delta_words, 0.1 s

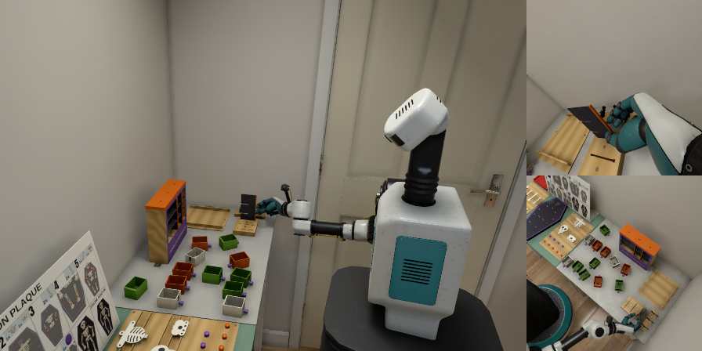R 18 760 1427, -88 47 11, 12 0 99, 14, tips 15 32 124, 24 61 126, 6 61 125, -10 40 66, -22 39 59. Base. Camera 831, 2 39 92, 100 -5 0

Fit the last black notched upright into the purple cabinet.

R left 14 down 2 away 1 tipaway 0 close 1t500500500i500500500m500500500r500499499l500500500 B500500500
